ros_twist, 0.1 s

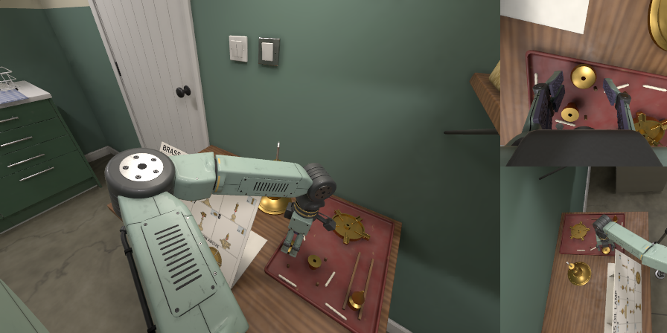R 624 114 56, -1 10 -99, 100 9 0, 68. Base. Camera 232 43 613, 70 40 -59, 50 -87 0

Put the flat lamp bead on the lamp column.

twist: {linear: {x: 0.000, y: -0.002, z: -0.051}, angular: {x: 0.00, y: 0.00, z: 0.00}}
gripper: {position: 0.068}
cmd_vel: {linear: {x: 0.000, y: 0.000}, angular: {z: 0.00}}
